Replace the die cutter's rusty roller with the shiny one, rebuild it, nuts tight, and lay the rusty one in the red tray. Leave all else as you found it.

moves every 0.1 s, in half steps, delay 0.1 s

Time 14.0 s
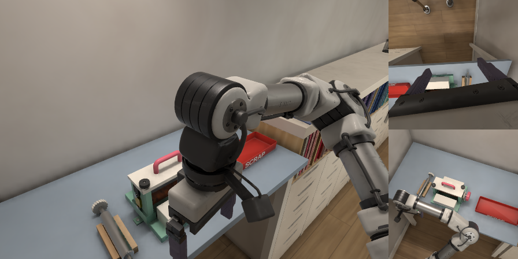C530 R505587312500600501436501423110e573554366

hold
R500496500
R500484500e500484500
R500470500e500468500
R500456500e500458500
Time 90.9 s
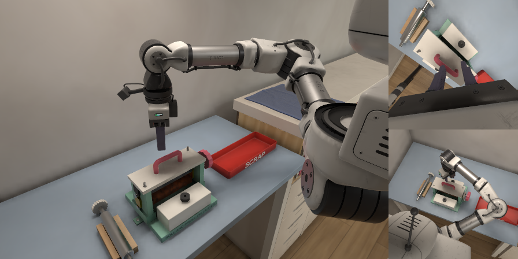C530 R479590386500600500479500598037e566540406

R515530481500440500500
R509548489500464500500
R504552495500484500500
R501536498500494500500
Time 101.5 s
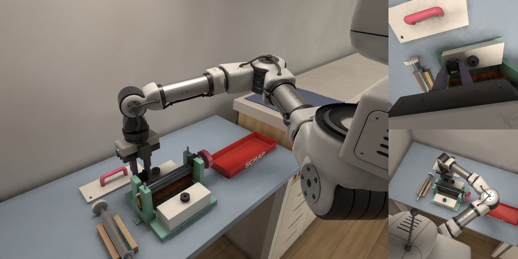C530 R462619387500600500576500565033e549551409

hold
hold
hold
hold
R500480500
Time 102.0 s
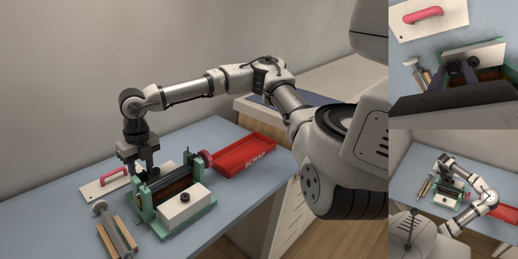C530 R462620387500600500576500565042e549551409

R504458501
R521440506
R539432509
R564438516
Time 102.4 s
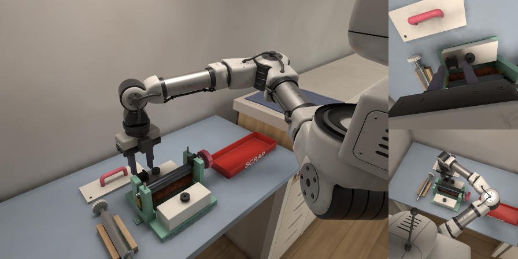C530 R463612388500600500576500565042e551547408

R585452519e590480493
R595462523e601490489
R596468521e601492484
R589482520e595498481
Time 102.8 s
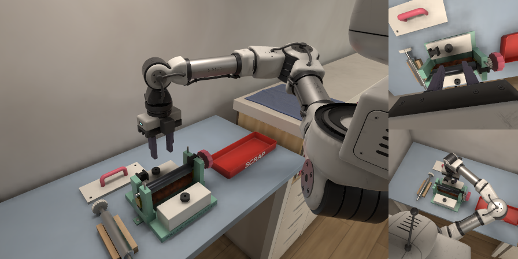C530 R480601391500600500576500565042e569542407

R580500519e583506480
R561526513e564516485
R542546508e542528493
R522552505
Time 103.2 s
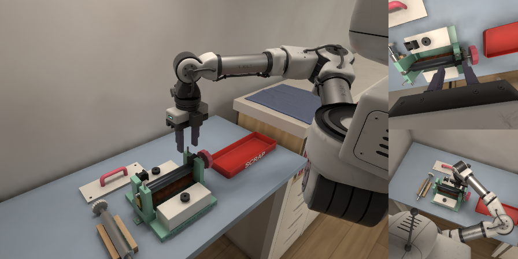C530 R497601395500600500576500565042e587543403

R509548502
R500530500
R500512500
R500502500
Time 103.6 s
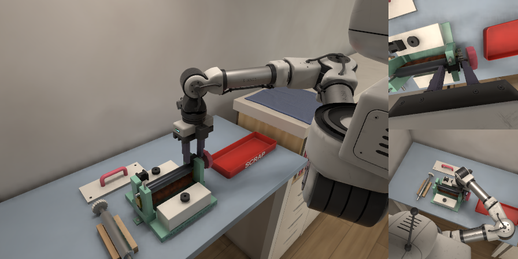C530 R500610396500600500576500565042e590548403

hold
hold
R500502500
R500502500501502498460
R500502500501502498460
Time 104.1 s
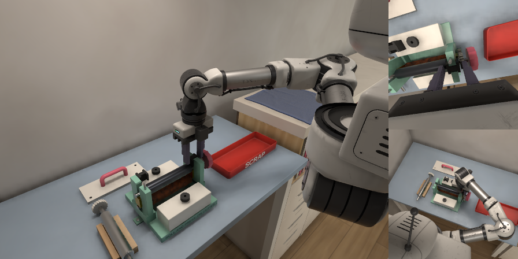C530 R500611396500600500576500565042e590548403

R500500500500500500460
hold
R500500500500500500468
hold
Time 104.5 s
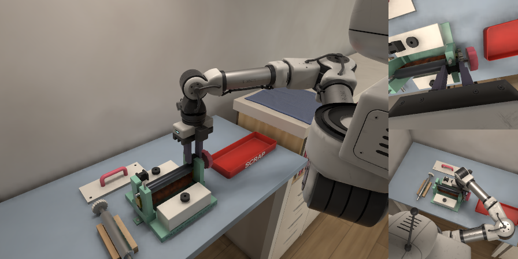C530 R500611396501600500576499565028e589548403

hold
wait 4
R500480500
R500458500
R500442500
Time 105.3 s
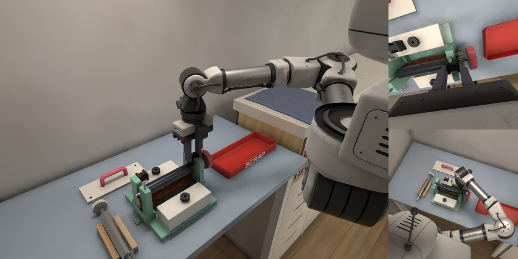C530 R500608396501600500576499565028e589547403

R501436498
R503448487
R505470471
R511498442
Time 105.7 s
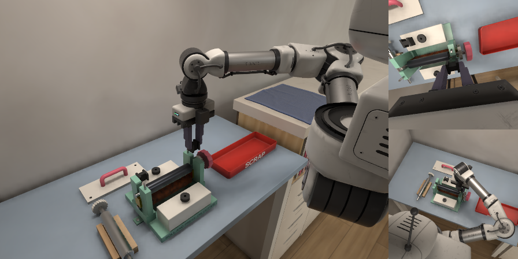C530 R500596394501600500576499565028e590541401

R514518422
R515538424499500502500
R512554440
R507564462
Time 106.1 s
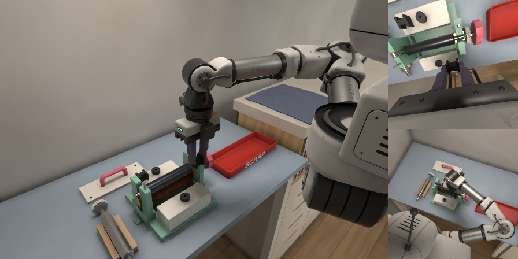C530 R503602379500600500576500565028e591540400

R504568480
R501566493
R500558497
R500538500
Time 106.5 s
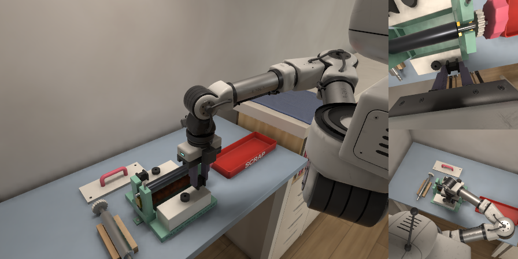C530 R504616376500600500576500565028e589546402

R500518500
R500506500
Re499510502
hold
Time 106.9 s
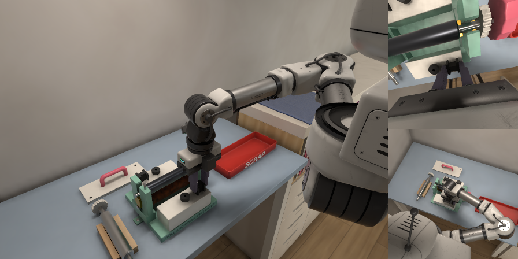C530 R504619376500600501577500564028e588548403

hold
R500504500498498499514
hold
R500504500499500502500
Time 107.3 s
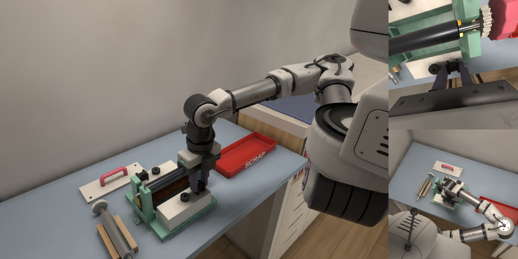C530 R504619376501600500576499565028e588549403

hold
hold
hold
hold
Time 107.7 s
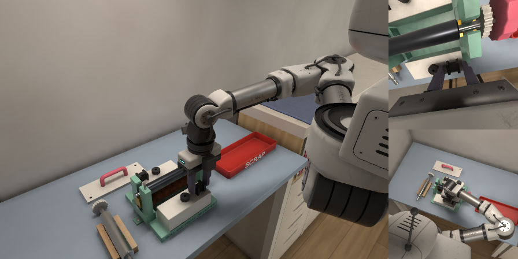C530 R504620376500600500576500565042e589549403

hold
R500478500
R499456502500502500500
R497434503500512500500
R494426508498524499506
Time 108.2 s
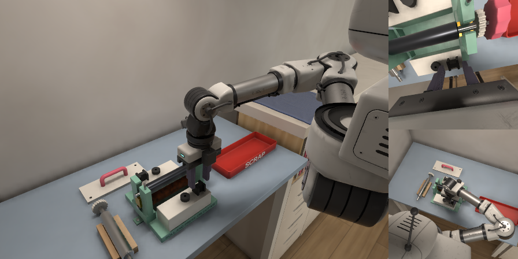C530 R503614376500600500577500564042e589547403

R489438514500544497500
R482460519500564497500
R478486524500580500500
R476506527500592500500e482482501
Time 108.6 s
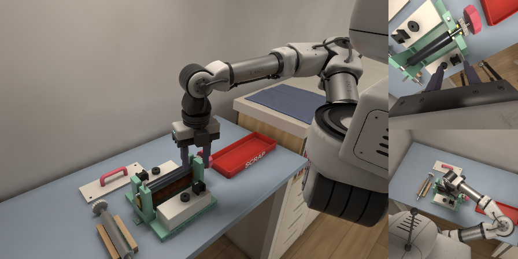C530 R500602379500600500595500531048e588538401

R475514528500596500500e477514512
R473516530500598500500e477512512
R475520528500594500500
R477524525500586500500
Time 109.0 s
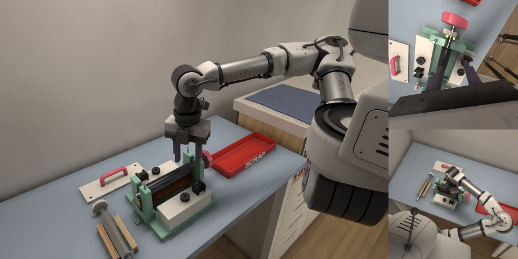C530 R495605385500600500592500462048e584537402

R482538519500568500500
R487552513500548500500
R492556507500526500500
R497548503500510500500
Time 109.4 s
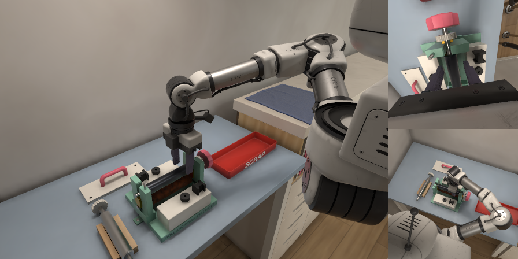C530 R492614389500600500566500425048e579536403

R500530500
R500512500
R500504500
hold
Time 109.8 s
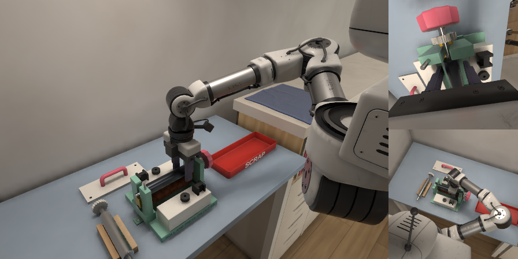C530 R491619389500600500565500424048e577539404

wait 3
R497498500500500500460
R497498500500500500460
R499500502500500500460
hold
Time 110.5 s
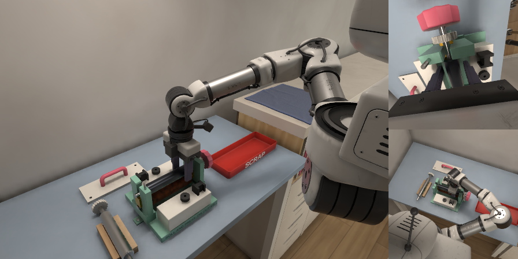C530 R491619389500600500565500424048e577539404

R500500500
hold
R500500500500500500460
R500500500
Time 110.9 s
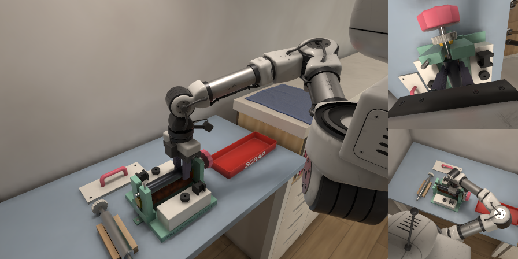C530 R491619389500600500565500424029e577539404

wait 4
R500480500
R500458500
R499436502
R500424503
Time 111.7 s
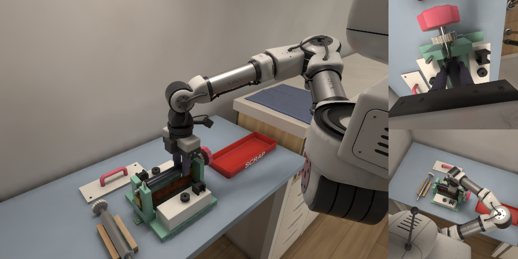C530 R491615389500600500565500424029e578537404

R501422508e509476486
R502430517501500498500e511500496
R504442537e512520504
R506458559501502498500e510516503
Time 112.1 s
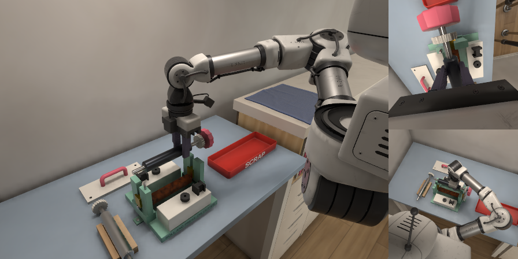C530 R491600391501600500565500424029e580533401

R509484584
R511506601504500498500
R510522611505500497500
R512528613
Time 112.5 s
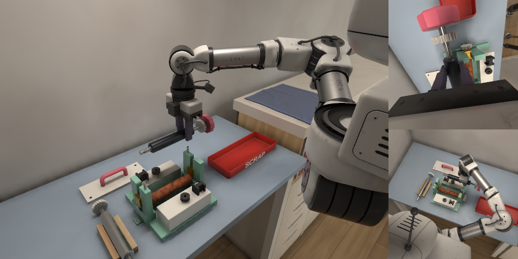C530 R493598410502600502565500424029e582537402

R510532611504500498500
R512534610505500497500
R510544598
R509554584504500498500
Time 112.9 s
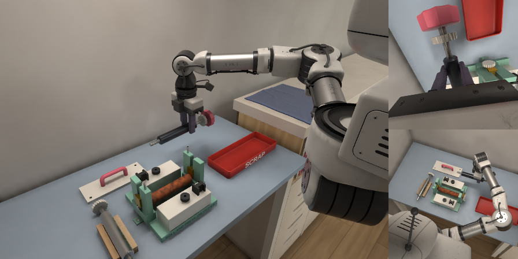C530 R496607434505600503565500424029e580543405

R505562561
R504566539
R501570518501500498500
R499572507
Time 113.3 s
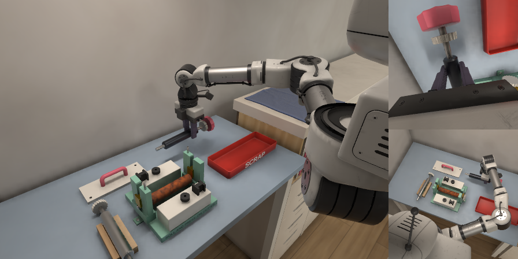C530 R497621446505600504565500424029e577551407

R499566502
R500556500
R500536497
R498514499
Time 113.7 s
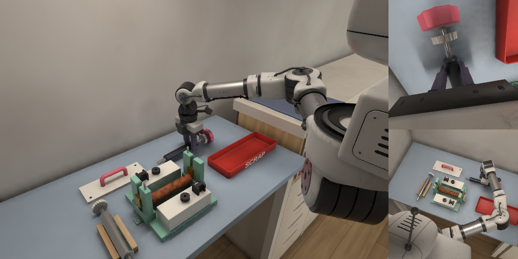C530 R497636446506600504565500424029e575558408

hold
hold
R500506497500500500525
hold
hold
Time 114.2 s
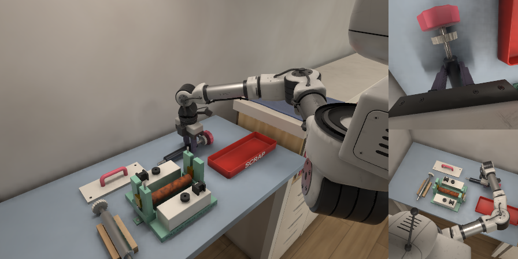C530 R497636446505600505565500424029e575559409

hold
hold
R502500501
hold
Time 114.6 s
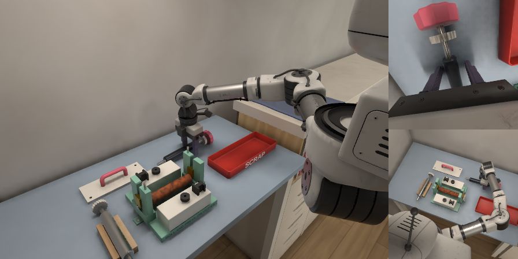C530 R497637446505600505565500424054e575560409

hold
hold
R498476499
R498450496500498500500
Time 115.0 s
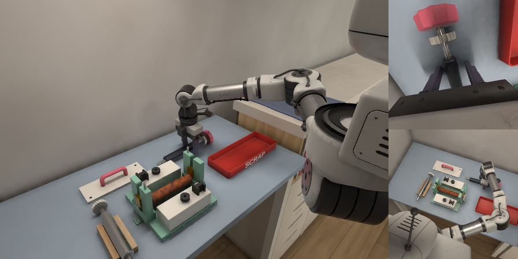C530 R497637446506600505565500424054e575560409

R496426489500492500500e509468495
R490416477500486500488
R481418454497474500500
R473428432496460499500
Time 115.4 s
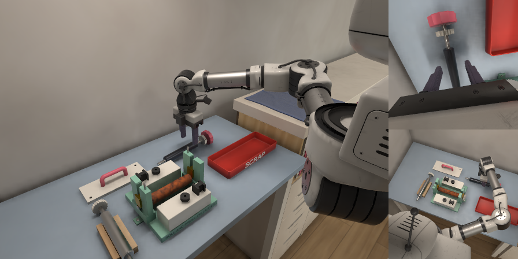C530 R496621442505600505570500429054e576553408

R465446413496450499500
R460460400496444499500
R458466396496442499500
R457468394494440501500
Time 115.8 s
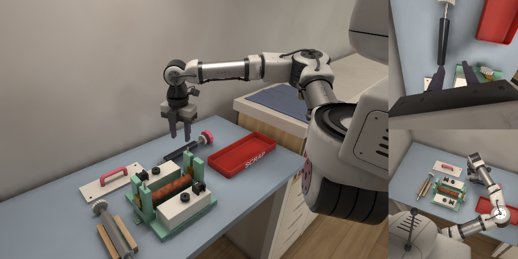C530 R488610423504600504592498460042e575546407

R459470395494440501500
R459468395494442501500
R458468396497442500500e455496505
R458470396497442500500
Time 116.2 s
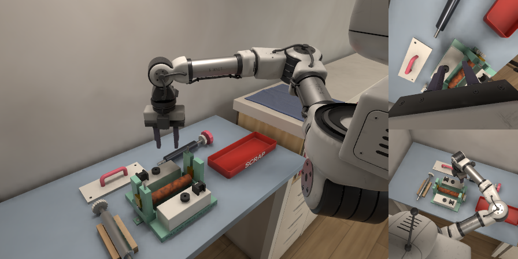C530 R479603401503600502600497503042e569543407

R458470396496442502500
R459472398496442502500
R461486405496446502500
R467508417497454500500
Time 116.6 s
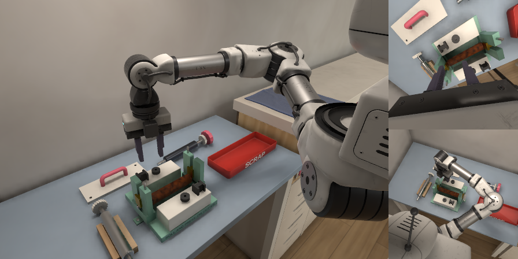C530 R470597379501600501589499545042e557542407

R475536439499466502500
R485560462499478502500
R494574479499488502500
R498576490
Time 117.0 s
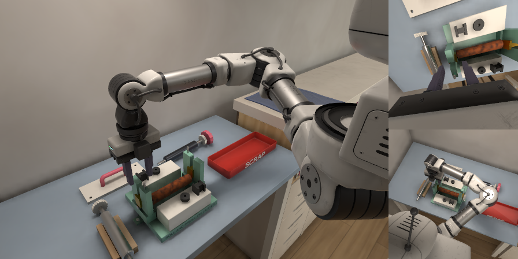C530 R465606367500600500577499564042e546545408

R500568497e495540506
R500556500
R500534500
R500512500500500500500
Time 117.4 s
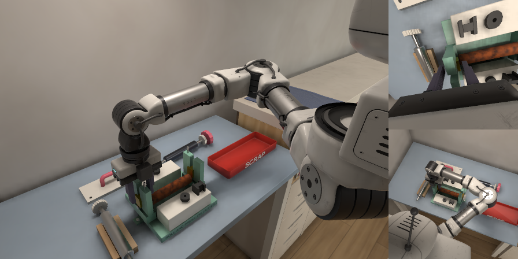C530 R465620367500600500576500565042e545553409

R500502500
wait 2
R500500500500500500460
R500500500500500500460
R500500500500500500460
hold
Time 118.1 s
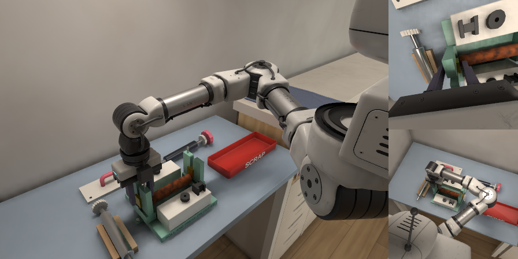C530 R465621367500600500576500565042e544554409

hold
R500500500500500500471
hold
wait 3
R500478500
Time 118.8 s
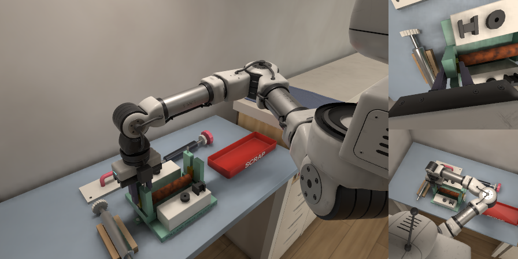C530 R465621367500600500576500565028e544554409

R500452500
R500430500
R499420502
R499418502
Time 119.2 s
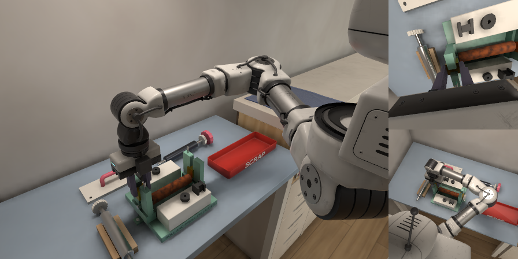C530 R465612367500600500576500565028e545550408

R503422500
R514438496
R532458490
R560486477
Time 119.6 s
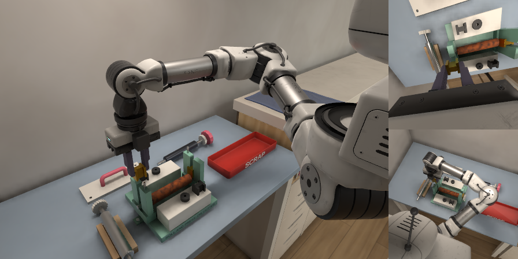C530 R466596366500600500576500565028e547542407

R582512469499500502500e565510506
R575536471e558524508
R556556478
R530572488
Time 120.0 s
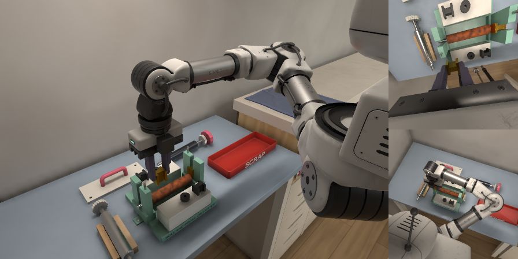C530 R481598361499600500576501565028e558543408

R512578494
R504574498
R501564498
R500540500
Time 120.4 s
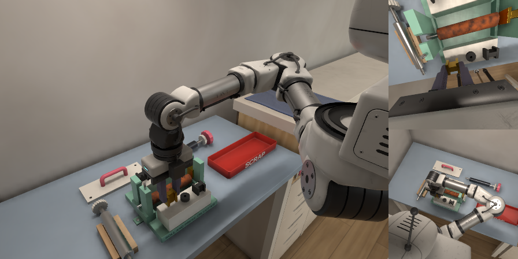C530 R485614359500600500576500565028e560550409

R500518500
R500506500
hold
hold
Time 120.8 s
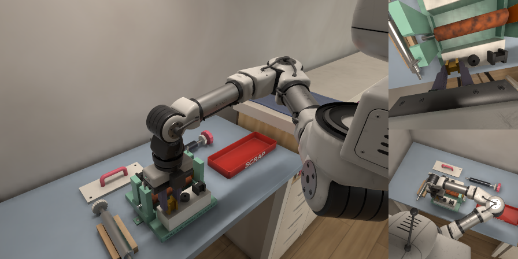C530 R485619359499600501576500565028e560552409

R500506500498500499514
hold
hold
hold
hold
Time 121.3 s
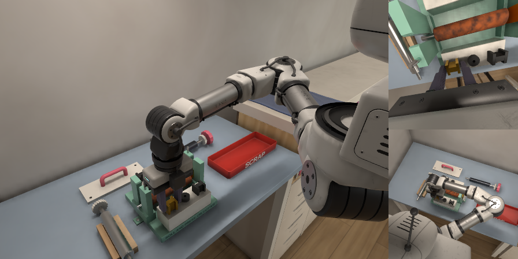C530 R485620359500600500576500565042e559552409

hold
hold
hold
R500480500
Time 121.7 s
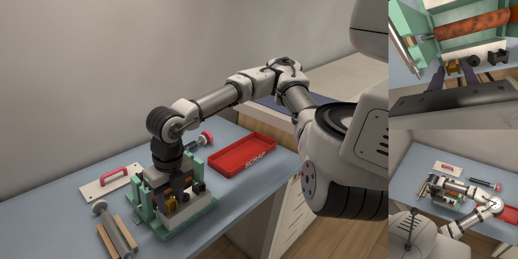C530 R485620359500600500576500565042e559552410

R500456503
R504436514
R510426529e538476495
R518432551e555486493
